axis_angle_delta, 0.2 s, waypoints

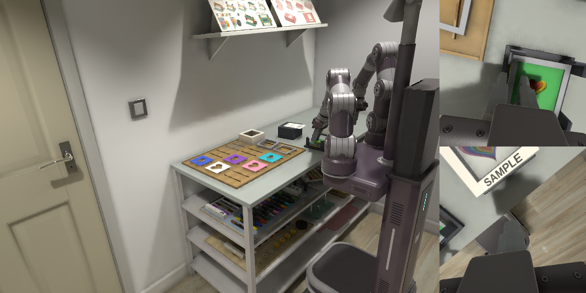R 270 -373 914, 9 -5 -99, -48 -88 -1, 0. L 372 -146 861, 33 3 -94, 7 -100 0, 18. Base. Camera -432 1190 1445, 72 -58 -37, -65 -75 -8

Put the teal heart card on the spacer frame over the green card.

right position: 0.0 0.0 0.0; rotation: -0.76 0.65 0.03 0.1
left position: 0.3 0.6 2.6; rotation: 0.87 0.36 0.35 0.1
base: 0.0 0.0 0.0
